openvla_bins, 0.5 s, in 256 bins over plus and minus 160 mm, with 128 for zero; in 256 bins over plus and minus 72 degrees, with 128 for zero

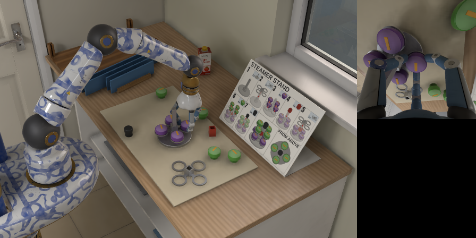R 32 18 1776, -6 79 61, 96 23 -19, 40, tips 0 -28 146, 24 13 146, -24 14 146. Camera 1192, 0 -78 -63

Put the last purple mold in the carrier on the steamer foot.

128 129 129 128 128 128 76 128 118 131 141 136 134 116 135 133
